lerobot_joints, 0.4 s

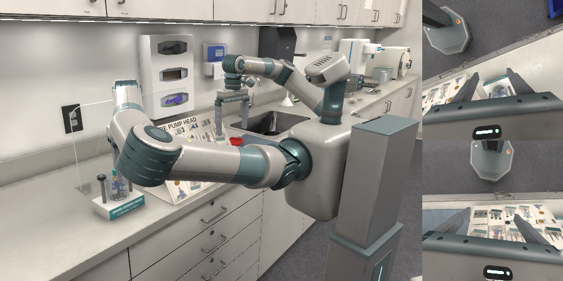R joints 116 6 -79 101 -62 98 -81, 435 79 235, 0 0 -100, 0 100 0, 128. L joints 19 110 -1 115 115 -99 20, 372 542 190, 0 0 -100, 7 100 0, 82. Torso joints 636. Base. Camera -454 902 615, 73 -59 -34, -63 -78 0
{"right_j1.pos": 115.6, "right_j2.pos": 6.3, "right_j3.pos": -78.6, "right_j4.pos": 100.7, "right_j5.pos": -62.1, "right_j6.pos": 98.1, "right_j7.pos": -81.0, "right_grip.pos": 100, "left_j1.pos": 19.1, "left_j2.pos": 109.5, "left_j3.pos": -0.9, "left_j4.pos": 115.0, "left_j5.pos": 115.1, "left_j6.pos": -98.7, "left_j7.pos": 19.6, "left_grip.pos": 64, "t1.pos": 635.7, "forward.pos": 0.0, "left.pos": 0.0, "turn_left.pos": 0.0}

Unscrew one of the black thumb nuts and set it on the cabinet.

{"right_j1.pos": 115.6, "right_j2.pos": 6.4, "right_j3.pos": -78.6, "right_j4.pos": 100.7, "right_j5.pos": -62.1, "right_j6.pos": 98.1, "right_j7.pos": -81.0, "right_grip.pos": 100, "left_j1.pos": 5.4, "left_j2.pos": 109.3, "left_j3.pos": 11.1, "left_j4.pos": 107.7, "left_j5.pos": 113.7, "left_j6.pos": -99.4, "left_j7.pos": -25.5, "left_grip.pos": 29, "t1.pos": 636.0, "forward.pos": 0.0, "left.pos": 0.0, "turn_left.pos": 0.0}
